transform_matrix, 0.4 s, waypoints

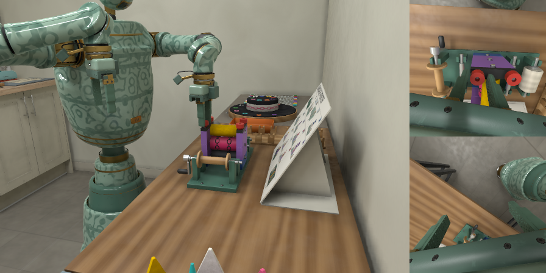R 363 -330 260, 0 0 -100, -90 43 0, 110. L 515 -64 168, 0 1 -100, -8 100 1, 33. Base. Camera 1024 -899 424, -50 81 -30, 86 51 -3
right matrix: -0.434 -0.901 0.002 0.363 -0.901 0.434 -0.002 -0.330 0.001 -0.002 -1.000 0.260; gripper: 0.110
left matrix: -0.997 -0.075 -0.001 0.515 -0.075 0.997 0.007 -0.064 0.000 0.007 -1.000 0.168; gripper: 0.033
base: 0.000 0.000 0.000

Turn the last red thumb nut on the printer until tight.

right matrix: -0.434 -0.901 0.002 0.363 -0.901 0.434 -0.001 -0.330 0.001 -0.002 -1.000 0.260
left matrix: -0.960 -0.281 -0.006 0.515 -0.281 0.960 -0.002 -0.064 0.006 0.000 -1.000 0.169
